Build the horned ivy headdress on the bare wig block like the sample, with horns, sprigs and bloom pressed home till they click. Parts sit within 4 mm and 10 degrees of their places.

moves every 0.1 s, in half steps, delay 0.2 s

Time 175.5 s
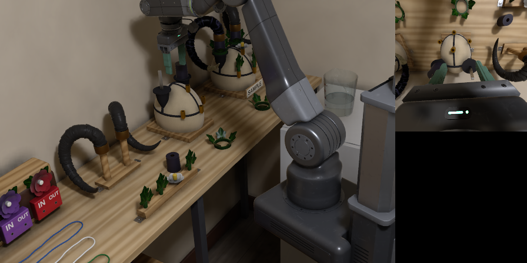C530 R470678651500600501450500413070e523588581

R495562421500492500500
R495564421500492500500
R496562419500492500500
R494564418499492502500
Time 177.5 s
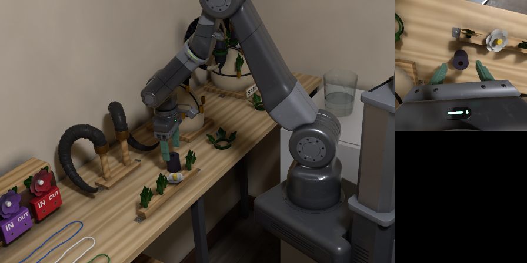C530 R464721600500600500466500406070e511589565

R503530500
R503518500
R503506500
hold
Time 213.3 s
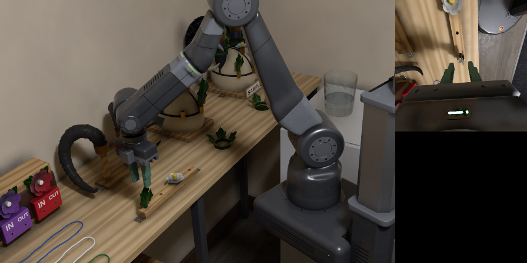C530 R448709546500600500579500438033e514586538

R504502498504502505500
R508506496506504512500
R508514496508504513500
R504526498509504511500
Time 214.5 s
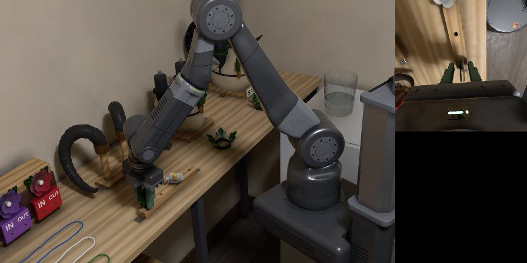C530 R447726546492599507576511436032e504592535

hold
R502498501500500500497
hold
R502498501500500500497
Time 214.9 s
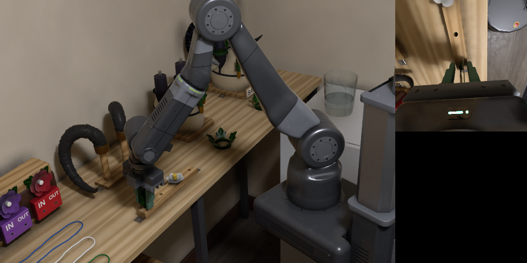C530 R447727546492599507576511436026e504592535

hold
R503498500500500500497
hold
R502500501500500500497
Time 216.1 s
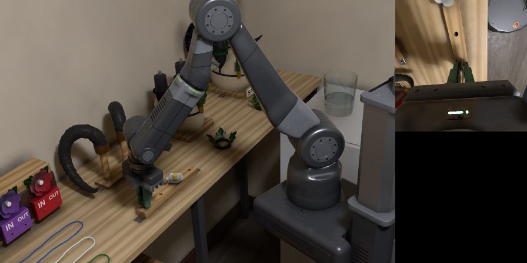C530 R447727546492599507576511436012e504592535

hold
hold
R502494501
R502486501
R502468501
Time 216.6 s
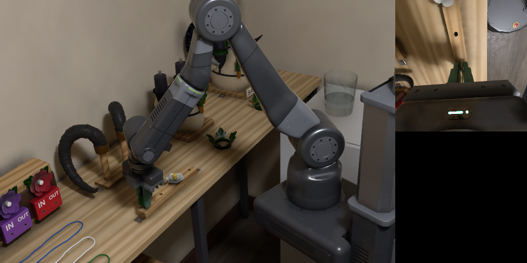C530 R447726546492599507576510436010e504592535

R502450504
R507438517
R510436534
R516450560
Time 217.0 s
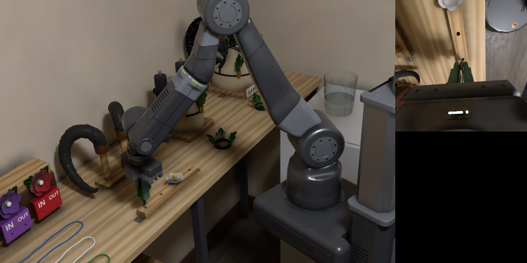C530 R448717547492599507576511436010e511587537

R522468581
R524478595
R526480599
R528482600
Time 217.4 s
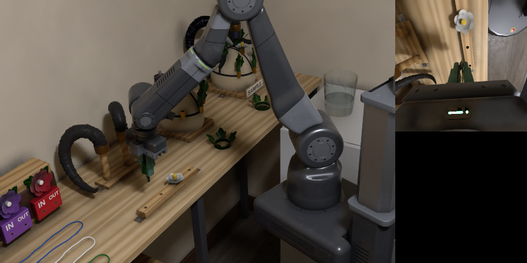C530 R451709560492599507576510436010e518584542

R528482600502500501500
R525482600
R525482600
R526482599
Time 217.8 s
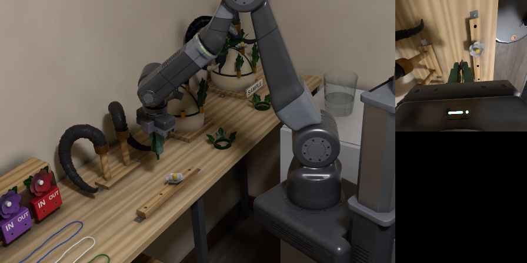C530 R458705585491599507576511436010e523582553

R526480599
R526480599
R526482599
R526482599
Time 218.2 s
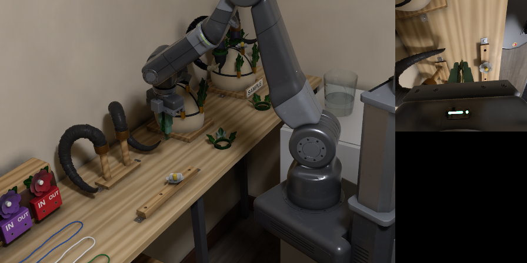C530 R463701607491599507576511436010e525582561

R526482599
R526482599
R526482596
R523492582
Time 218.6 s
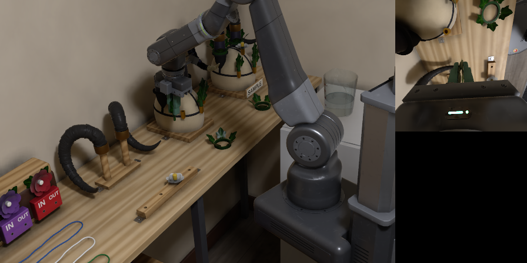C530 R468697626491599507576511436010e526583568

R519504564
R510512538
R506512516
R503506502
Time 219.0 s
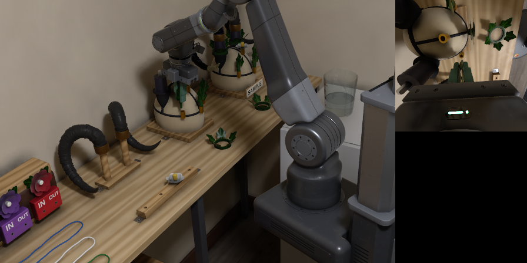C530 R473697643492599507576511436011e524587578

R503502500
hold
hold
hold
R501498498500500500507
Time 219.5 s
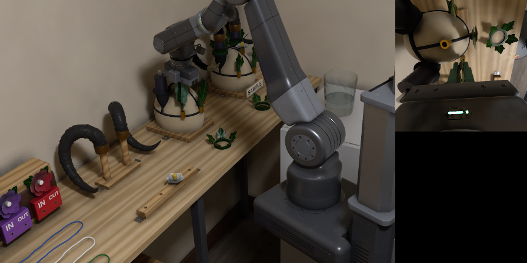C530 R473698644492599507576511436012e524587579

R501500498
R501504498
R501506498
R501508498
R502508497500500500507
R502508497
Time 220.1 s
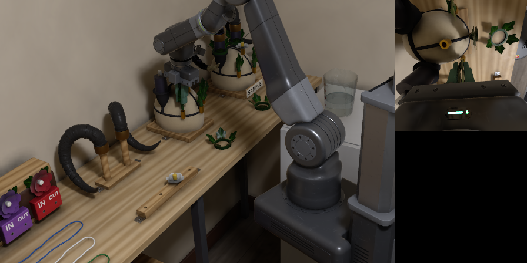C530 R473700644492599507576511436012e523587580

R503508500
R503510500
R501510498
R501508498
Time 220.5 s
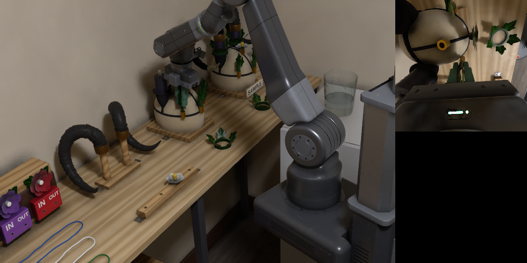C530 R473702644492599507576511436013e523588580

R501508498
R503510500
R503510500
R501508498
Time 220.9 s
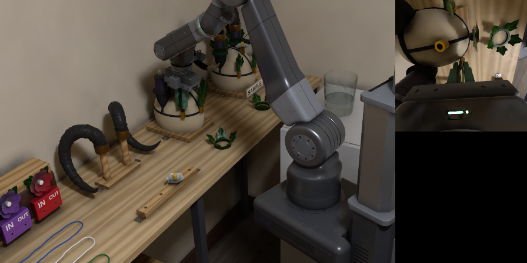C530 R473704644492599507576511436013e521589581

R501510498
R501514498
R503516500
R502500501
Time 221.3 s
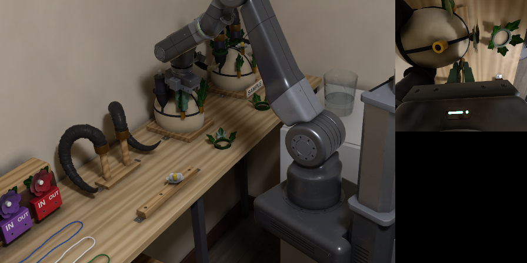C530 R473705644492599507576511436013e521589581

R502498501500500500507
hold
hold
hold
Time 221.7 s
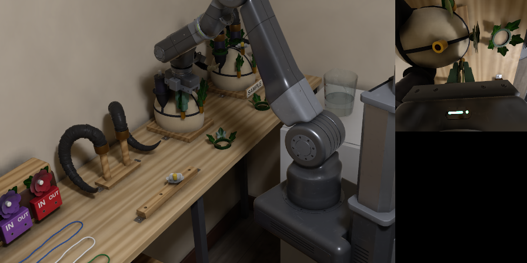C530 R473705643491599507576511437013e521589581

hold
R503498500500500500510
R503498500500500500509
hold
hold
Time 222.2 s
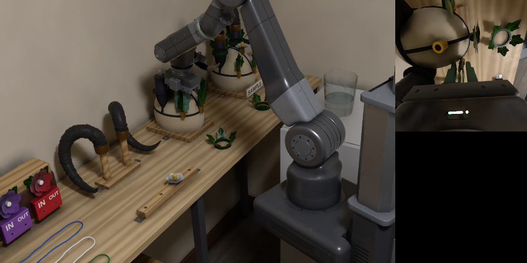C530 R473705644492599507577511437023e521589581

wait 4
R501498498
hold
hold
R502486497
R503470495
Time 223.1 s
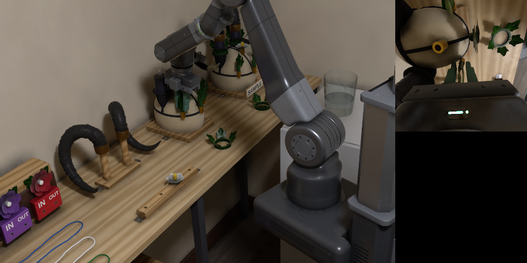C530 R473705644492599507576511437022e521589581

R506446495
R509426494
R514414490500502500500
R521416488498504499540
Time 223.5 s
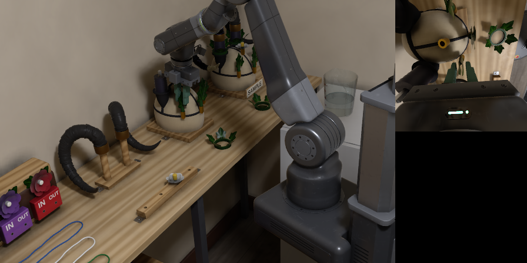C530 R474697643491599507576511437022e524587579

R540444481497504498540
R563478473497506498540
R583508468496508495540
R594528463496508495540
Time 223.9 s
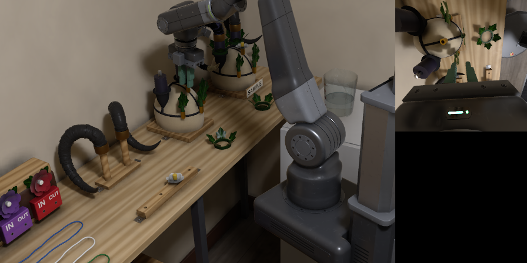C530 R482682639493600506574509434028e536580570

R590542465496508495540
R579548467497508498540
R554562479497508498521
R530574489498506496500
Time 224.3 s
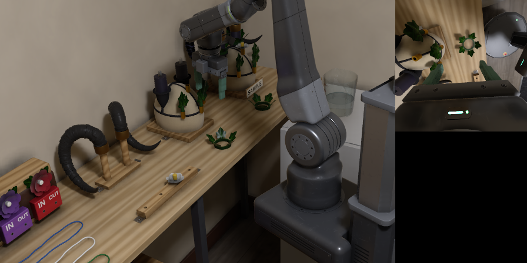C530 R501691631496600503570506429108e543578566

R511584495496506495500
R502588497498506496500
R501586498498506496500
R501578498
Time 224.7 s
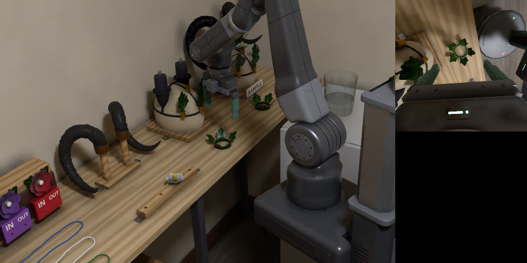C530 R505709630499600501567502426110e536581574

R501558498498504499500
R501536498
R501516498
hold
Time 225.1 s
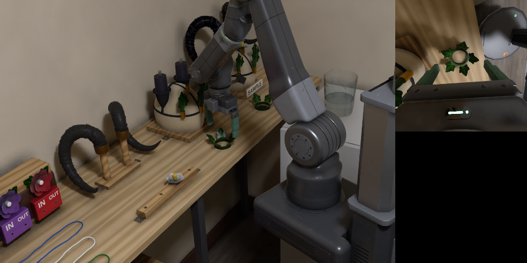C530 R505722630500600500565500424110e528587582

hold
R503510500
R503522500
R501534498
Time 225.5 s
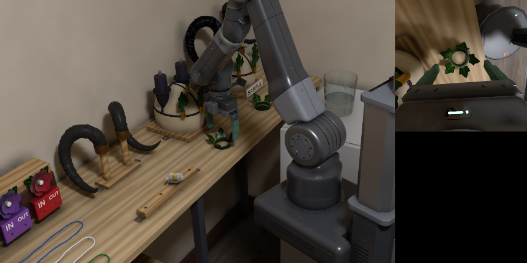C530 R505724629500600500565500424110e527588583

R502538497500500500497
R502530497
R501518498
R501506498500500500496
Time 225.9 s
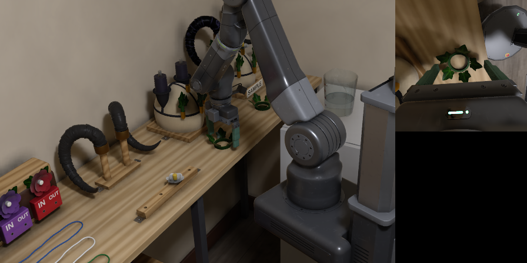C530 R505731629500600500565500424110e522591588

hold
R501498498502500501497
hold
R501498498500500500497
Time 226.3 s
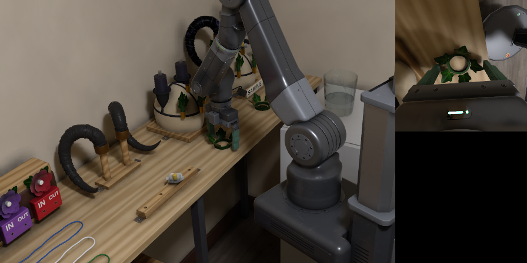C530 R505732629500600500565500424103e522592588

hold
R501500498500500500497
hold
hold
